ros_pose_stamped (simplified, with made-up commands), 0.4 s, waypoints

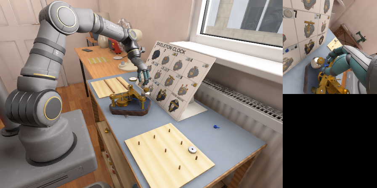R 469 136 125, 0 0 -100, 7 -100 0, 30, tips 13 18 104, 20 61 105, 5 61 105. Base. Camera 154 -435 428, 41 76 -50, 88 -47 1
pose: {position: {x: 0.4692, y: 0.1358, z: 0.1248}, orientation: {x: 0.999, y: 0.036, z: 0.002, w: 0.000}}
gripper: {position: 0.0304}
thumb: {thumb_x: 0.0127, thumb_y: 0.0178, thumb_z: 0.1042}
index: {index_x: 0.0203, index_y: 0.0606, index_z: 0.1055}
middle: {middle_x: 0.0053, middle_y: 0.0608, middle_z: 0.1053}
base: {forward: 0.0000, left: 0.0000, turn_left: 0.000}

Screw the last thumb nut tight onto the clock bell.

pose: {position: {x: 0.4503, y: 0.1584, z: 0.1270}, orientation: {x: 0.960, y: 0.280, z: 0.002, w: 0.001}}
gripper: {position: 0.0305}
thumb: {thumb_x: 0.0127, thumb_y: 0.0173, thumb_z: 0.1045}
index: {index_x: 0.0204, index_y: 0.0613, index_z: 0.1055}
middle: {middle_x: 0.0055, middle_y: 0.0611, middle_z: 0.1054}
